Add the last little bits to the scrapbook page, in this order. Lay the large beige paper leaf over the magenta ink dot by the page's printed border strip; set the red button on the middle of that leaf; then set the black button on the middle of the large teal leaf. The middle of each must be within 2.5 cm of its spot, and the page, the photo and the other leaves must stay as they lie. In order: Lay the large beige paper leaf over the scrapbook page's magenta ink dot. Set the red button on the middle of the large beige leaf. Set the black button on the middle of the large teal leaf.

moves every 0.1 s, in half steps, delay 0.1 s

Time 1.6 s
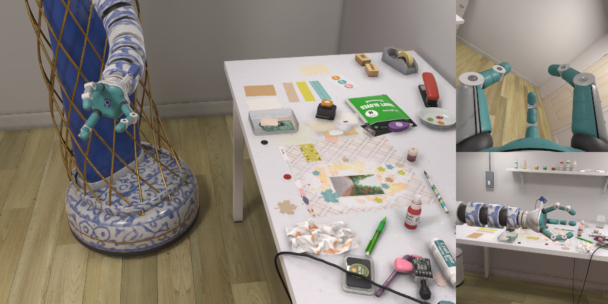C534 R434634476498496400403476502066t500454647i534520647m466519647e424637612

R567484480505454526500t500513497i481489494m519489494
R568482482505454526500t500505499i494497498m506497498
R570482483505454526500t500514497i488493496m512493496
R571482485505456526500t500497502i510506503m490506503
R571482485506458528500
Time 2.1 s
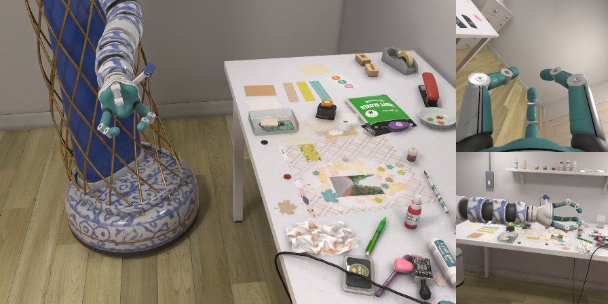C534 R451631471532503405414458470035t500470644i520511643m480512643e428629603

R572482489508458527500
R573482491508458529500
R573484495510458528500
R575484496510458528500
R576482498510458528500
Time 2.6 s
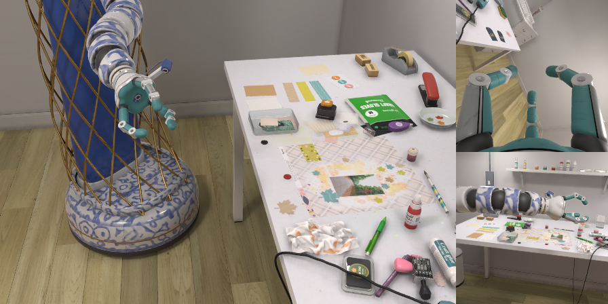C534 R467628469555517418436446446055t500464647i530518646m470518646e429622591

R577482500511460530500
R578482504511460530500
R580480505511462532500
R581480507511462532500
R582482509511462532500
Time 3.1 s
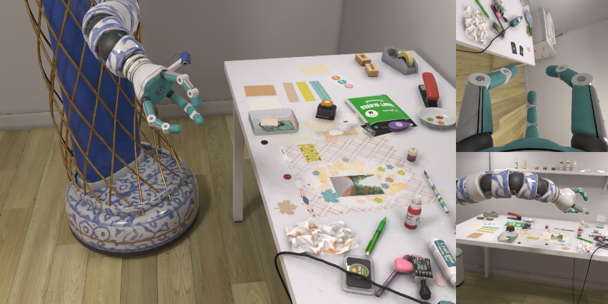C534 R484626469570535438466440428055t500464647i531518646m469518646e430614577

R580478510513464531500
R582480515514464533500
R582476515514466533500
R584480521514466533500
R584480521517466534500
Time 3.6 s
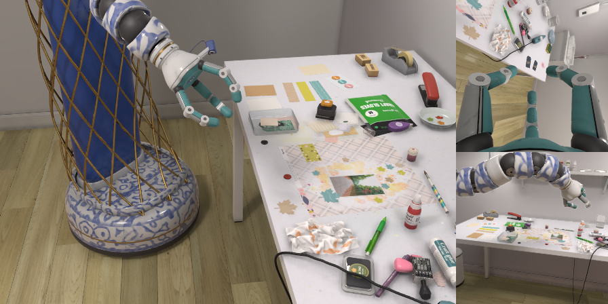C534 R502623471572556460499443418055t500464647i531518646m469518646e436601560

R581482524516468533500
R576478524516470533500
R573482527515472531500
R567482527515476529500
R563484526515476529500e542402434
